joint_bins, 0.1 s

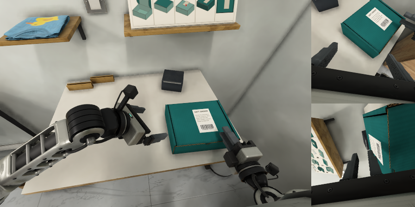R joints -17 73 -60 129 -76 -71 33, 305 -287 917, 98 -1 -17, -17 0 -98, 22. L joints 31 31 -57 132 -144 70 14, 344 -29 980, 35 -64 -68, -88 -48 0, 110. Torso joints 479. Base. Head -8 50. Camera 116 -11 1347, 64 -9 -77, -14 -99 0

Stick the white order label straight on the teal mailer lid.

127 140 129 127 127 129 141 88 128 128 128 128 128 128 128 255 128 128 128 128 128 128
